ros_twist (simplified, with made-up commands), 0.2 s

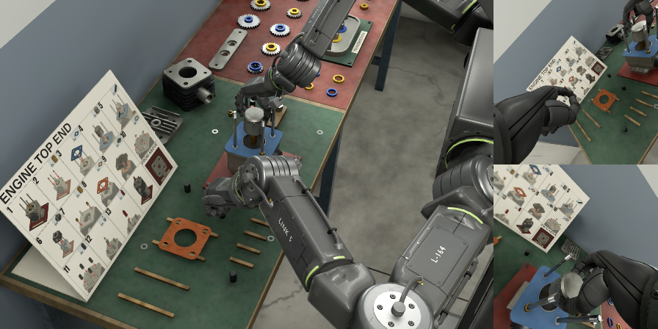R 539 -57 999, 1 -2 -100, 98 -19 1, 43, tips 13 10 105, 20 65 105, 5 66 105, -8 35 47, -18 35 43. L 457 284 1072, -1 0 -100, -96 27 1, 0, tips 28 -65 79, 24 -92 102, 5 -34 54, -8 -32 49, -18 -32 46. Base. Camera 170 928 1954, 25 -64 -73, -93 -37 1

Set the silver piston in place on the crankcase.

right_twist: {linear: {x: 0.000, y: 0.000, z: -0.021}, angular: {x: 0.00, y: 0.00, z: 0.00}}
right_gripper: {position: 0.028}
right_thumb: {thumb_x: 0.000, thumb_y: 0.000, thumb_z: 0.000}
right_index: {index_x: 0.000, index_y: 0.000, index_z: 0.000}
right_middle: {middle_x: 0.000, middle_y: 0.000, middle_z: 0.000}
right_ring: {ring_x: 0.000, ring_y: 0.000, ring_z: 0.000}
right_little: {little_x: 0.000, little_y: 0.000, little_z: 0.000}
left_twist: {linear: {x: 0.000, y: 0.000, z: 0.000}, angular: {x: 0.00, y: 0.00, z: 0.00}}
left_gripper: {position: 0.000}
left_thumb: {thumb_x: 0.000, thumb_y: 0.000, thumb_z: 0.000}
left_index: {index_x: 0.000, index_y: 0.000, index_z: 0.000}
left_middle: {middle_x: 0.000, middle_y: 0.000, middle_z: 0.000}
left_ring: {ring_x: 0.000, ring_y: 0.000, ring_z: 0.000}
left_little: {little_x: 0.000, little_y: 0.000, little_z: 0.000}
cmd_vel: {linear: {x: 0.000, y: 0.000}, angular: {z: 0.00}}
